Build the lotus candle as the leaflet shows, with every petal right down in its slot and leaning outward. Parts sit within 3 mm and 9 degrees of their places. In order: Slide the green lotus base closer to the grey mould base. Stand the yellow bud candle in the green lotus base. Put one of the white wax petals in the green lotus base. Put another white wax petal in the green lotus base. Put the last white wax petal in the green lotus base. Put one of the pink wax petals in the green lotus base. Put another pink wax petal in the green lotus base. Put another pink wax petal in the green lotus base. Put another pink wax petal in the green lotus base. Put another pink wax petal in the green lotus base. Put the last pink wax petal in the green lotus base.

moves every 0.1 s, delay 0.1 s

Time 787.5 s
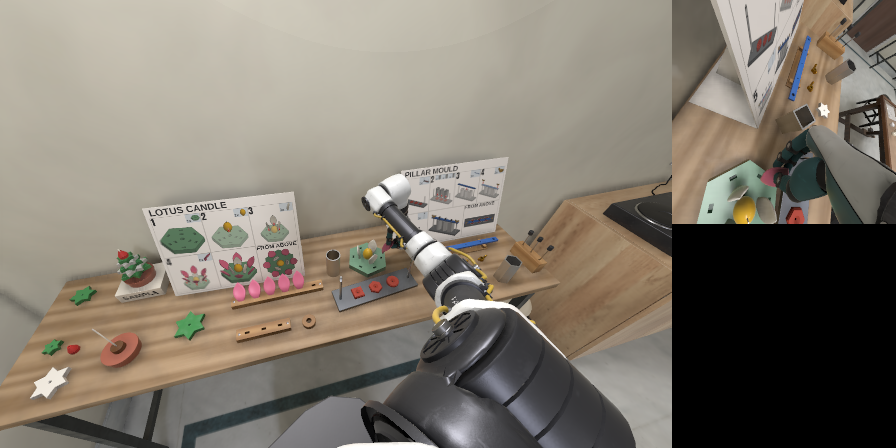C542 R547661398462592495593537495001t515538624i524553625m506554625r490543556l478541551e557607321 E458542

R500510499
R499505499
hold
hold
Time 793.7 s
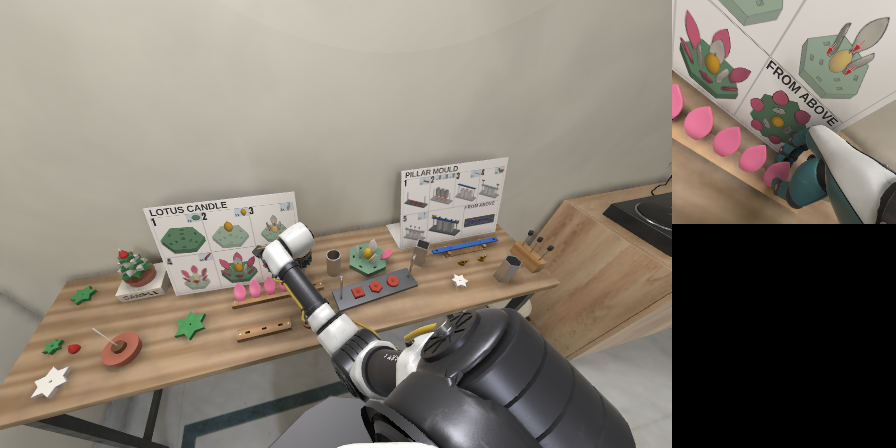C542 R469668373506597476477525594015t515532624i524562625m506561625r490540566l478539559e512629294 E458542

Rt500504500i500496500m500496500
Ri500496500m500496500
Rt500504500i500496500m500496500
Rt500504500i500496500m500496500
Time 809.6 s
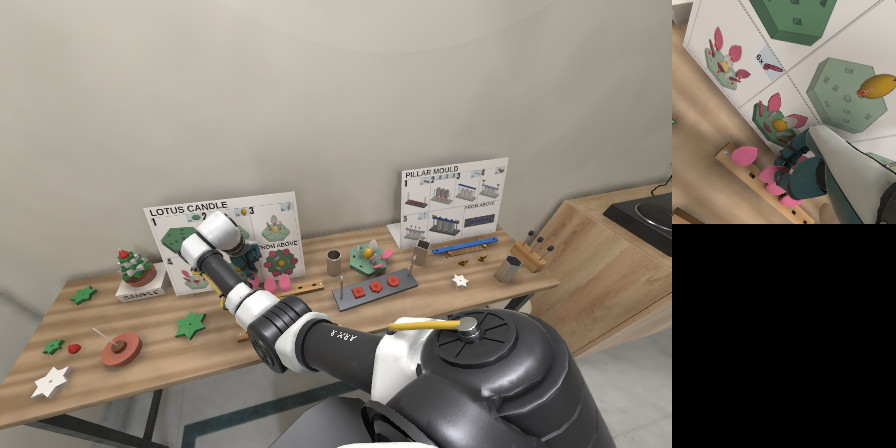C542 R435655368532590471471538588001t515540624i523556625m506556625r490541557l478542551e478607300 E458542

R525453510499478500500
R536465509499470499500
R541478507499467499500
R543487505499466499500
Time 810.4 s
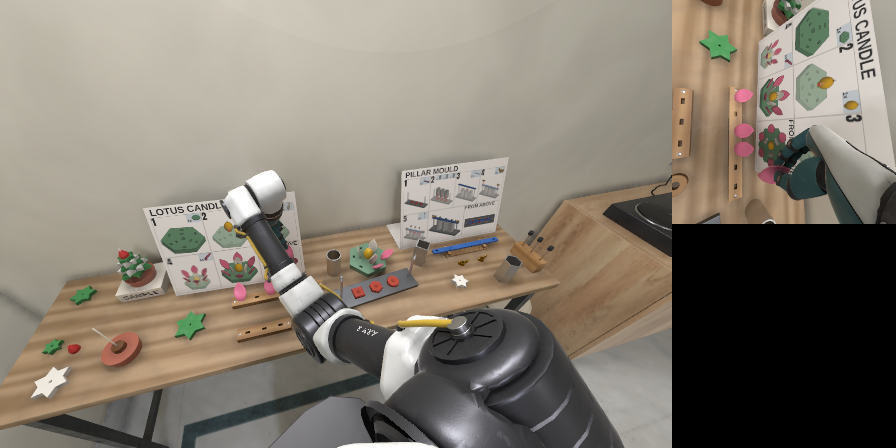C542 R466635376545589505416540537001t515540624i523556625m506556625r490542556l478542551e501618307 E458542

R544499503499466499500
R545499503499466499500
R545499504500466499500
R545499504500467499500
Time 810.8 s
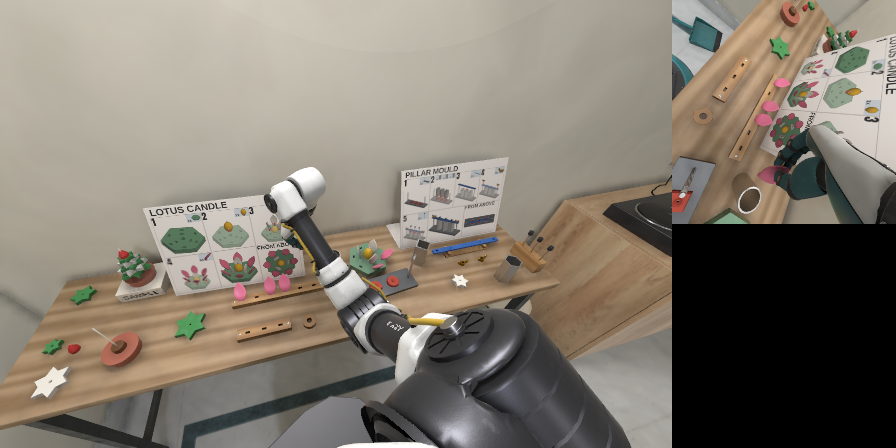C542 R484635379538589526409541491001t515540624i523556625m506556625r490542556l478542551e526620313 E458542

R545500504500467499500
R546501504500467500500
R546504504499467500500
R544508504499468500500
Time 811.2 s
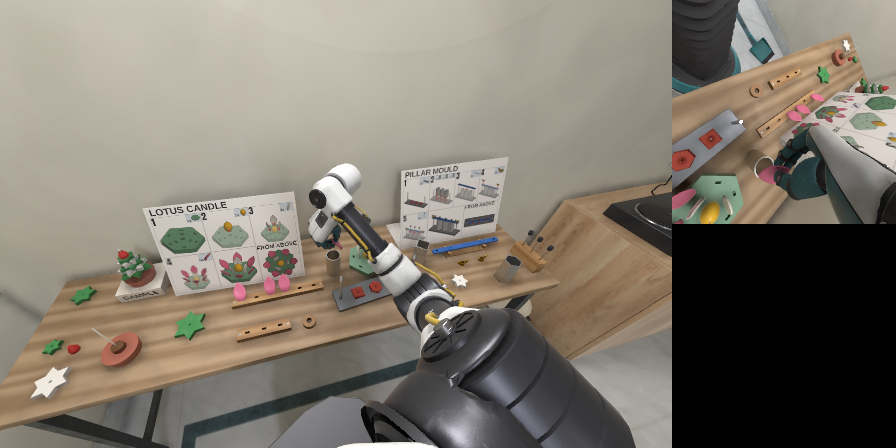C542 R502636381522588542425543450001t515540624i523556625m506556625r490542556l478542551e555611318 E458542

R539516504500471500500t501513495m499493496r500501500
R532523504500476500500
R519522502500485500500
R508516501
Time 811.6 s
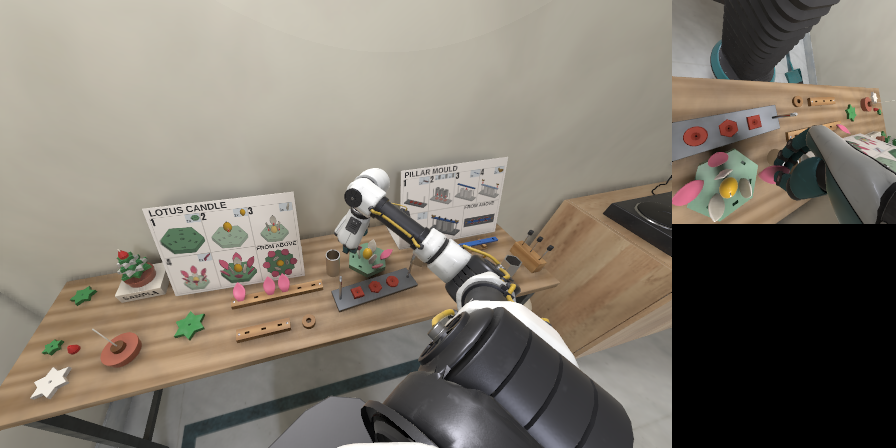C542 R517644383504588547450543425001t515540624i523556625m506555624r490543556l478542551e569602317 E458542

R501507500500499500500
hold
hold
R500499499
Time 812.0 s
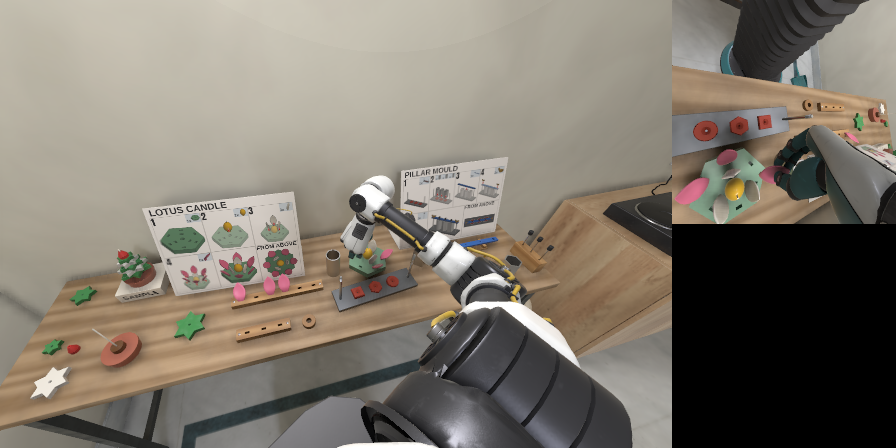C542 R518648383503588547452543423001t515540624i523556625m506555624r490543556l478542551e570603317 E458542

hold
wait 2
R498499499
hold
hold
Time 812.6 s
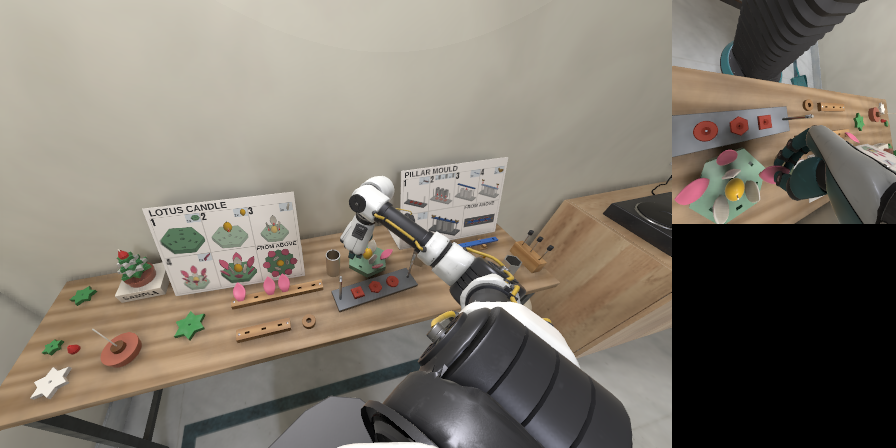C542 R518648383503588547452543423001t515540624i523556625m506555624r490543556l478542551e569603317 E458542

hold
R499506499499499499500
R499515499498498498500
R499523499
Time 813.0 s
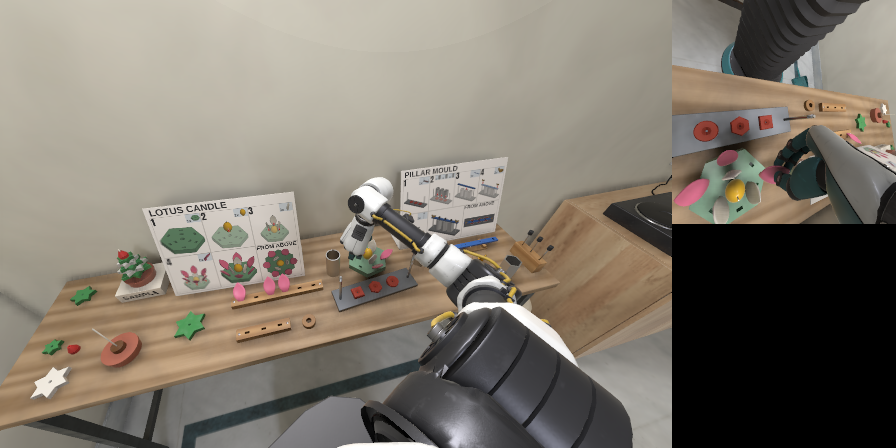C542 R518651383504589546454542422001t515540624i523556625m506555624r490543556l478542551e566606316 E458542

R499528499499499499500
R500526499
R500518499
R500510499
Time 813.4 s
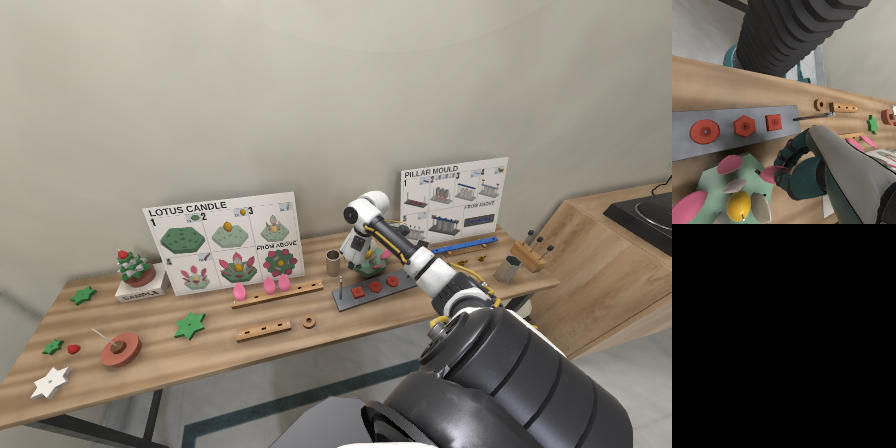C542 R518662384504589545455542421001t515540624i523556625m506555624r490543556l478542551e561612313 E458542

R499505499
R499501499
hold
Rt500513495m500494497
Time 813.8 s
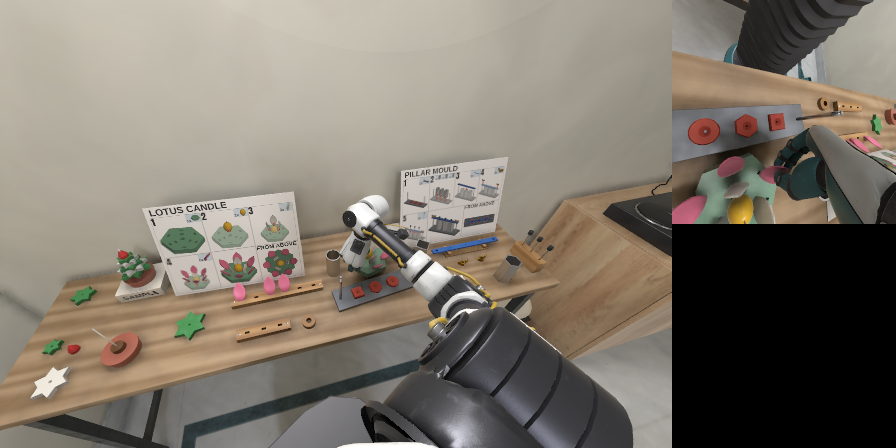C542 R518664384504589545455542421001t515540624i523556625m506555624r490543556l478542551e560613313 E458542

hold
hold
hold
R499499499500502499500
R499501499
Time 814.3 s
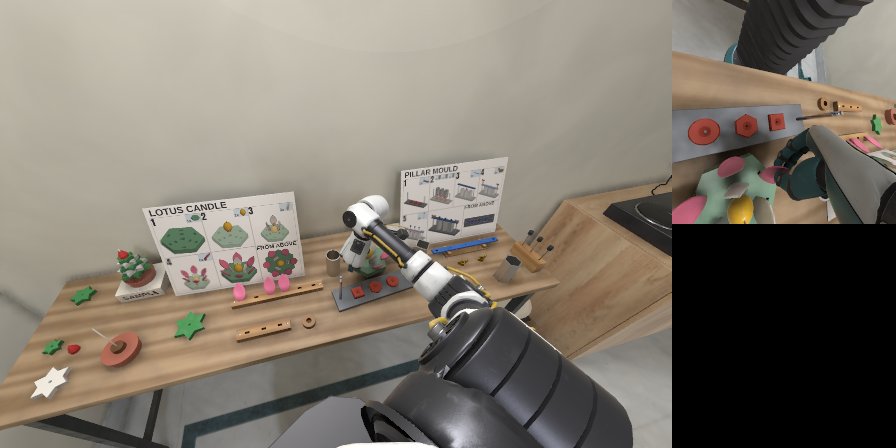C542 R518664384504589545455542421001t514539624i523556625m506555624r490543556l478542551e560613313 E458542

R499503499
R500503499501501500500
R500504499
R500504499500500500500
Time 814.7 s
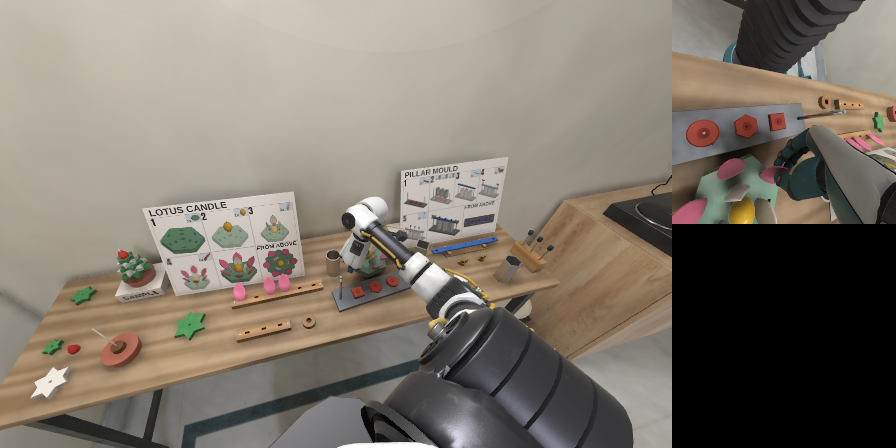C542 R518666384506589546453543423001t514539624i523556625m506555624r490543556l478542551e559614312 E458542

R500504500
R500503500
hold
hold
